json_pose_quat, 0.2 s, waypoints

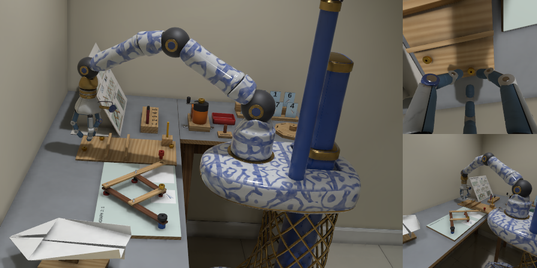R 625 -172 73, 0 0 -100, 66 75 0, 30, tips 0 -23 146, 20 11 147, -20 12 147. Base. Camera 420 1538 862, -11 -91 -40, -99 7 10
{"arm": {"position": [0.625, -0.172, 0.073], "rotation": [0.001, -0.353, -0.936, -0.001], "gripper": 0.030, "thumb": [0.000, -0.023, 0.146], "index": [0.020, 0.011, 0.147], "middle": [-0.020, 0.012, 0.147]}, "base": [0.000, 0.000, 0.000]}

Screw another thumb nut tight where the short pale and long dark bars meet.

{"arm": {"position": [0.626, -0.173, 0.067], "rotation": [0.001, -0.328, -0.945, -0.001], "gripper": 0.031}}
